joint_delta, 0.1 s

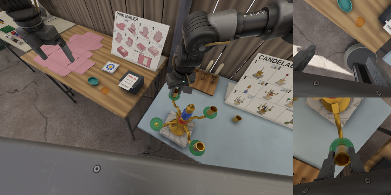R joints 106 13 -107 112 -72 9 165, 458 -86 178, 0 0 -100, -40 92 0, 29. L joints -36 134 37 107 -70 30 139, 474 422 314, 0 0 -100, 0 -100 0, 110. Torso joints 711. Base. Camera 120 9 633, 54 7 -84, 12 -99 0

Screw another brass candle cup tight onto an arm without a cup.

R498501499502501497501510 B500500500
